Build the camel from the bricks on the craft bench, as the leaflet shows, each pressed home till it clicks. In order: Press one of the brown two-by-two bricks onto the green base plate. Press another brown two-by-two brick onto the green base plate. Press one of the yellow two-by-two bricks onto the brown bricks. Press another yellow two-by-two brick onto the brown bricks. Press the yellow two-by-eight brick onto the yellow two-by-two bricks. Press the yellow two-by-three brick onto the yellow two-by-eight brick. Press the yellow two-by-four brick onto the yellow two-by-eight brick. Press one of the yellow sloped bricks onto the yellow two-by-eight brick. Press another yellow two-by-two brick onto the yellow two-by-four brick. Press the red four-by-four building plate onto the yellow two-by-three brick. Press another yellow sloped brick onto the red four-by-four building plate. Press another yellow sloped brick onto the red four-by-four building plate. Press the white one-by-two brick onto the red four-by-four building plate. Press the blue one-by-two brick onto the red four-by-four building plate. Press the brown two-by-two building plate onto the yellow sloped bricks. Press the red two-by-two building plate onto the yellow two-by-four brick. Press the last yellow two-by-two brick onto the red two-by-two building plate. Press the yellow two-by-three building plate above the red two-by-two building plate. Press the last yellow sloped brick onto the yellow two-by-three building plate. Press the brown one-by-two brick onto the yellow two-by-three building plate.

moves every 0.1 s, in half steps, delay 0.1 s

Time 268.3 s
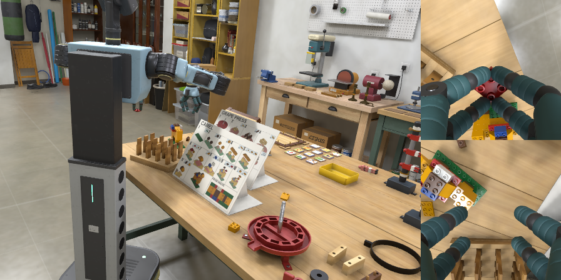C519 R482621728500600501586501450045t519469631i519531631m481530631r481469631e516571659 L406626730500600500479500598000t519507630i519492630m481492630r481508630e331565718

R604412393496540499500
R607416390496538501500
R609424388496534501500
R610436385498530500500
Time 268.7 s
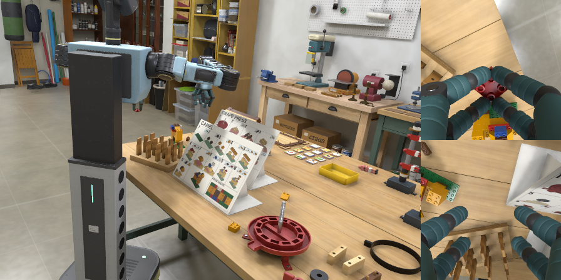C519 R499607712500600501573501432045t519469631i519531631m481530631r481469631e524561639 L406626730500600500479500598000t519507630i519492630m481492630r481508630e331565718

R600456394498522500500
R587476409
R560496434
R538508460500504498500e491482463
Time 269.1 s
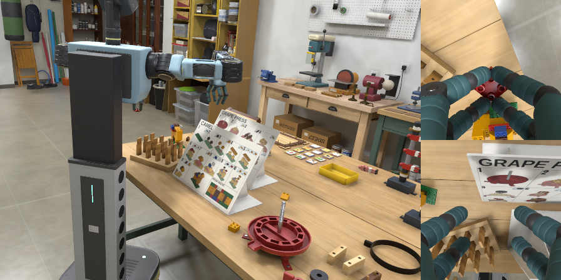C519 R516599695499600501564501423045t519469631i519531631m481530631r481469631e525548619 L406626730500600500479500598000t519507630i519492630m481492630r481508630e331565718

R518508479500502498500
hold
hold
R497500497
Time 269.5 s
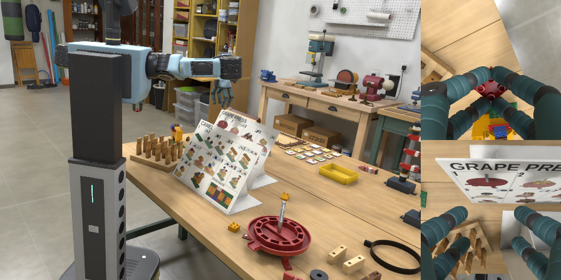C519 R521601690500600500563500422045t519469631i519531631m481530631r481469631e523546613 L406626730500600500479500598000t519507630i519492630m481492630r481508630e331565718

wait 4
R496498499
hold
R495498497
hold
hold
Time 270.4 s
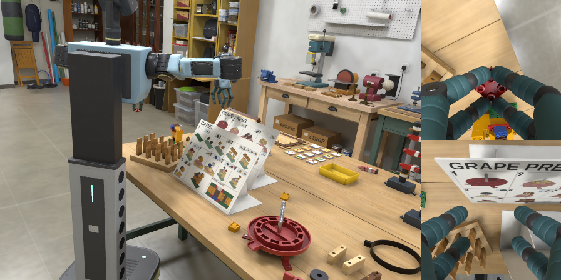C519 R521601690500600500563500422045t519469631i519531631m481530631r481469631e523546613 L406626730500600500479500598000t519507630i519492630m481492630r481508630e331565718

hold
R498498499 B500500499
B497498492
B492496480
B486494465
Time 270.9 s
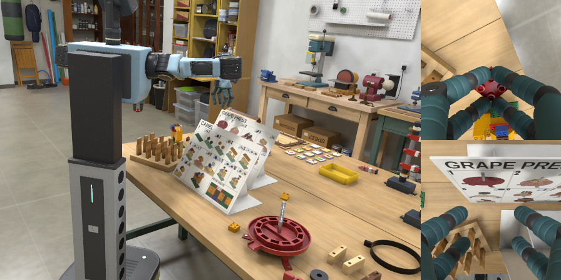C519 R522601688500600500561500421045t519469631i519531631m481530631r481469631e524546612 L408626729500600500480500598000t519507630i519492630m481492630r481508630e332565718

B481491452
B477489441
B473488433
B471488428
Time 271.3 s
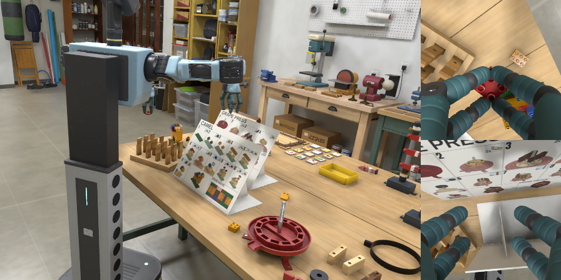C519 R532601658500600500549500413045t519469631i519531631m481530631r481469631e522545586 L426626716500600500495500600000t519507630i519492630m481492630r481509630e347565718

B471487427
B472487428
B474488433
B477490441
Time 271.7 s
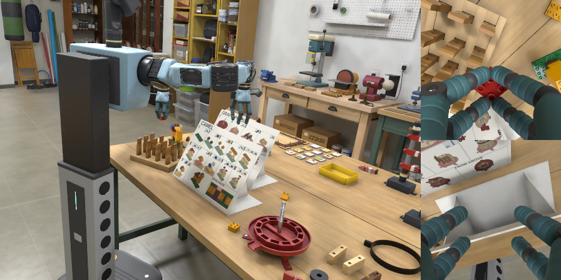C519 R539601614500600500529500404045t519469631i519531631m481530631r481469631e514546547 L448626694500600500517500599000t519507630i519492630m481492630r481509630e371565713

B481492452
B486493464
B492496478
B498499489
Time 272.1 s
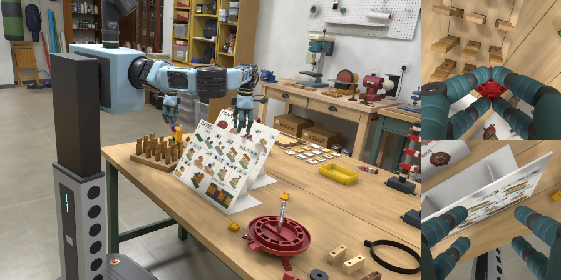C519 R538601587500600500516500401045t519469631i519531631m481530631r481469631e504546521 L459626678500600500530500595000t519507630i519492630m481492630r481509630e386565707

B508504486
B520509470
B531513453
B537515444
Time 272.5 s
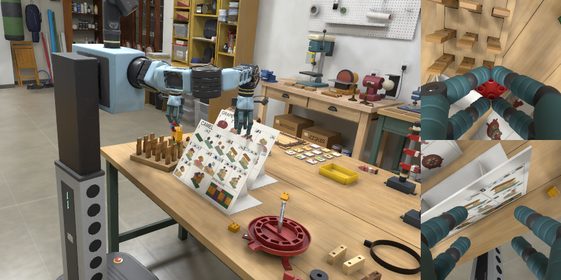C519 R539600582501600500509500400045t519469631i519531631m481530631r481469631e500546518 L466625679500600500536500593000t519507630i519492630m481492630r481509630e394565710

B536515444
B530513453
B519508470
hold
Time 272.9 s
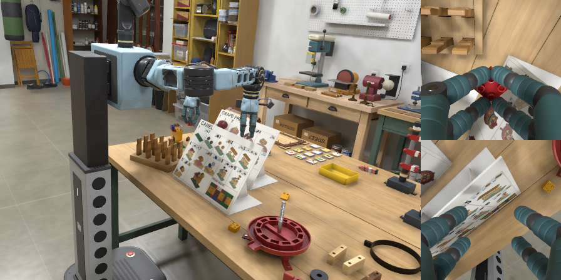C519 R543601577500600500494500400045t519469631i519531631m481530631r481469631e493546517 L485626684499600500550501587000t519507630i519492630m481492630r481509630e419565724

hold
hold
hold
hold
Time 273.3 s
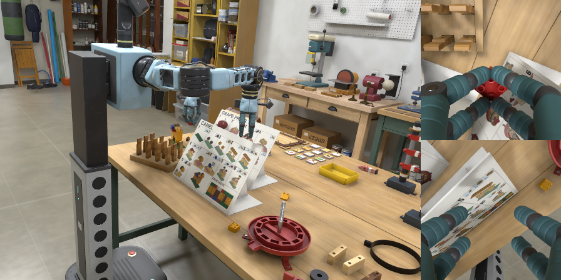C519 R541601574501600500493500400045t519469631i519531631m481530631r481469631e491545517 L484625682500600500551500586000t519507630i519492630m481492630r481509630e422565725

hold
hold
hold
R494490491 L494492501
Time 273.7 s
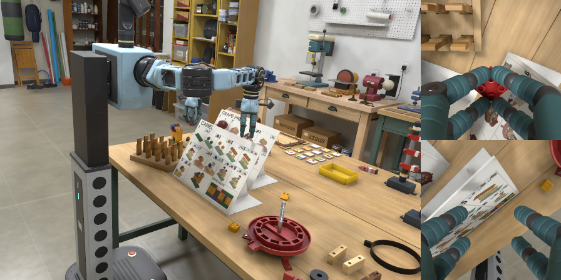C519 R542601576500600500493500400045t519469631i519531631m481530631r481469631e492546517 L485626683500600500551500586000t519507630i519492630m481492630r481509630e422565725

R494486485 L492486510
R493494463500502500500 L488484534
R489514435500506502500 L479488557500498500500
R486550407501516504500 L469500584500494500500
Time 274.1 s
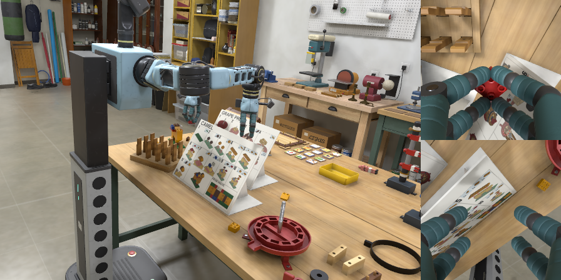C519 R542600572500600500493500400045t519469631i519531631m481530631r481469631e490545516 L484624685500600500551500586000t519507630i519492630m481492630r481509630e421564726

R482582389501526506500 L461512602500492500500
R483610385500536508500 L458528617500490500500
R483626387500542510500 L456540626500488500500
R484634391502546510500 L457550630502486500500
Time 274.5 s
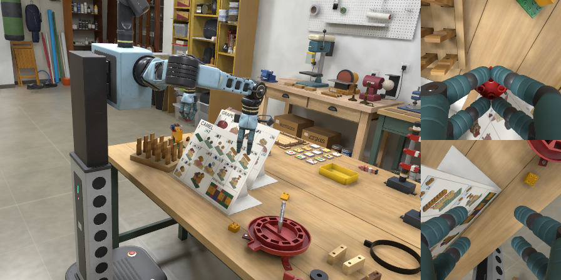C519 R540613555496600502478501402045t519469631i519531631m481531631r481469631e481539513 L479626701500600500547500588000t519507630i519492630m481492630r481509630e410564732

R484638391502548510500 L455554628502486500500
R484638391502548508500 L455556622502488500500e444504513
R483636393504544507500 L459558613502490500500
R485634405503538505500 L467556592502492500500
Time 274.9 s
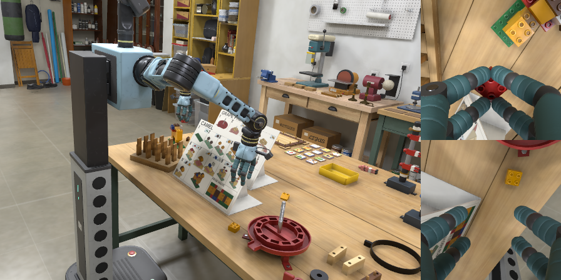C519 R537636538491599505453500412045t519469631i519531631m481531631r481469631e481539513 L472635722500600500540500592000t520507630i519492630m481492630r481509630e399566735

R488628423501528504500 L474554572
R492608448 L482546545
R495584472498508500500 L488536526500498500500
R495552489 L494522510
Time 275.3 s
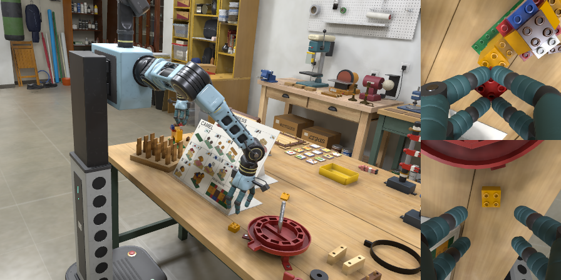C519 R536656526489599508441500420045t519469631i519531631m481531631r481469631e488546515 L469644733500600500538500593000t520507630i519492630m481492630r481509630e395567736

hold
R496506501500500498500
hold
hold
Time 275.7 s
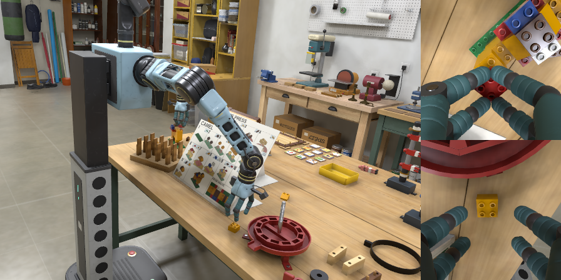C519 R536661525489599508440500420045t519469631i519531631m481531631r481469631e490549516 L468646734500600500537500593000t520507630i519492630m481492630r481509630e395568735

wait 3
R500498500
hold
L496500501
hold
hold
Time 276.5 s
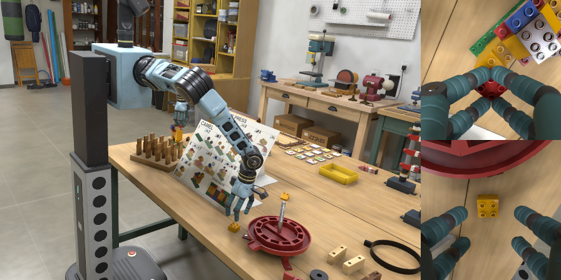C519 R536661525489599508440500420045t519469631i519531631m481531631r481469631e490549516 L468646734500600500537500593000t520507630i519492630m481492630r481509630e395568735

R487520513 L488502503500508498500
R475542524 L481504507501514496500
R470558528 L481508507501514496500
R473558525 L487512505
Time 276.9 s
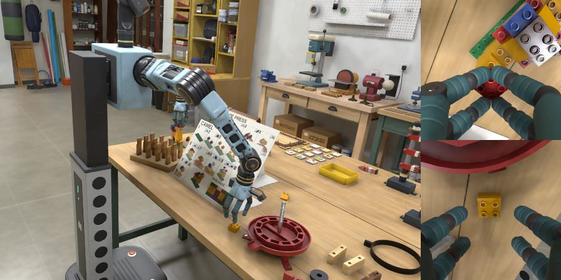C519 R534665528489599508440500420045t519469631i519531631m481531631r481469631e491550517 L467646734501600500541499591000t520507630i519492630m481492630r481509630e393568736

R481550517 L494514501500504500500
R488540509 L496516501
R493530504 L498514500
R495520503 L498512500
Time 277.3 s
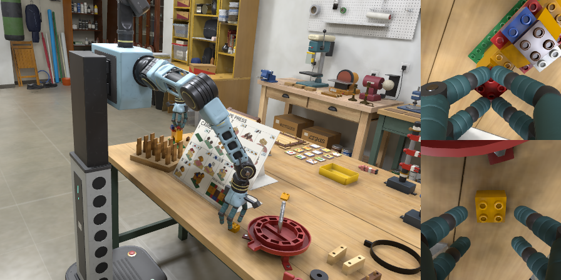C519 R531673530489599508440500420045t519469631i519531631m481531631r481469631e495554519 L466649734502600500544499590000t520507630i519492630m481492630r481509630e392569736

R494512501 L498510499
R496504501500500500500 L496508499
L496508501
L496510501
